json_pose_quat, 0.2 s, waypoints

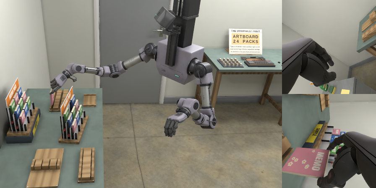R 684 -606 159, 62 -49 -61, 67 73 10, 47, tips 14 5 124, 24 89 125, 5 45 64, -12 42 58, -28 39 52. L 539 355 228, 55 22 -80, -83 24 -50, 14, tips 15 -32 124, 22 -62 125, 5 -61 125, -12 -62 122, -31 -63 110. Base. Camera 1601 1038 1189, -66 -56 -50, -68 73 6
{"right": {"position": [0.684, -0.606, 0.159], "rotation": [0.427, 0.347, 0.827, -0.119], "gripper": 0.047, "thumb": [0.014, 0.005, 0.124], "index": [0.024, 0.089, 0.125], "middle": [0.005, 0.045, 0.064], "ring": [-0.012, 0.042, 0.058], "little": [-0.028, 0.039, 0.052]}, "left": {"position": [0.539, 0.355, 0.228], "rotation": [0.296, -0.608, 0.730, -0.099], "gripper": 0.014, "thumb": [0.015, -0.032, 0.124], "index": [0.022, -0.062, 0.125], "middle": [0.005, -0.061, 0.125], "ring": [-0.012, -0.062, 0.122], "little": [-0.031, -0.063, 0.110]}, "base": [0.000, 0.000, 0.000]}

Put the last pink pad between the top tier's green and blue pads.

{"right": {"position": [0.670, -0.584, 0.182], "rotation": [0.427, 0.346, 0.827, -0.119], "gripper": 0.033, "thumb": [0.015, 0.014, 0.124], "index": [0.023, 0.082, 0.126], "middle": [0.005, 0.045, 0.065], "ring": [-0.011, 0.041, 0.059], "little": [-0.027, 0.039, 0.052]}, "left": {"rotation": [0.295, -0.609, 0.730, -0.099], "gripper": 0.015, "index": [0.022, -0.063, 0.125], "little": [-0.031, -0.062, 0.109]}}
